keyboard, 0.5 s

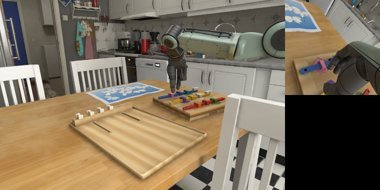R 147 223 882, 1 100 2, 37 -2 93, 36, tips 19 28 148, 30 84 150, 8 83 150, -13 49 79. Camera 321, -1 28 96, 100 2 0

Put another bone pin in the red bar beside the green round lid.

> a107 r2 s38 q24
